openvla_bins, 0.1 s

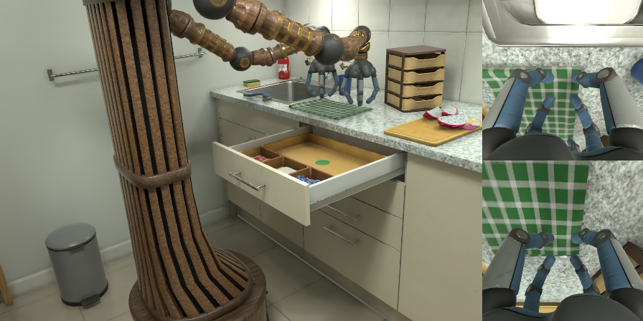R 536 -273 1884, 8 93 35, 97 1 -23, 54, tips 0 -37 179, 37 0 179, 0 37 179, -37 0 179. L 406 -336 2082, 8 93 36, 22 -37 91, 54, tips 0 37 179, 37 0 179, 0 -37 179, -37 0 179. Base. Camera 1413, -8 -93 -35

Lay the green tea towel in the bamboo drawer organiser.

129 130 129 128 128 128 70 128 128 128 128 128 128 128 128 128 128 128 128 128 130 129 128 128 128 71 128 128 128 128 128 128 128 128 128 128 128 128 128 128 128
